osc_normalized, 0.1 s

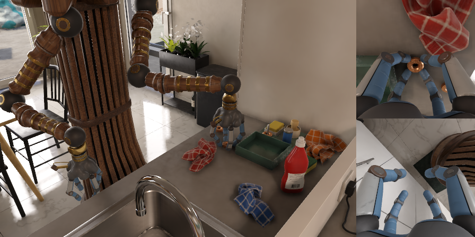R 278 -436 779, 0 0 -100, 0 100 0, 70, tips 0 -45 179, 45 0 179, 0 45 179, -45 0 179. L 694 44 929, 0 0 -100, -78 -63 0, 40, tips 0 30 179, 30 0 179, 0 -30 179, -29 -1 180. Base. Camera 1223 -991 1686, -54 69 -48, 80 60 -3

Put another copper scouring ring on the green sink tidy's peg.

[0.000, 0.000, 0.000, 0.000, 0.000, 0.000, 0.28, 0.000, 0.000, 0.000, 0.000, 0.000, 0.000, 0.000, 0.000, 0.000, 0.000, 0.000, 0.000, 0.000, 0.000, 0.000, 0.000, 0.000, 0.000, 0.78, 0.000, -0.008, -0.002, -0.014, 0.001, -0.006, 0.000, 0.012, -0.006, 0.014, 0.000, -0.006, 0.000, 0.000, 0.000]
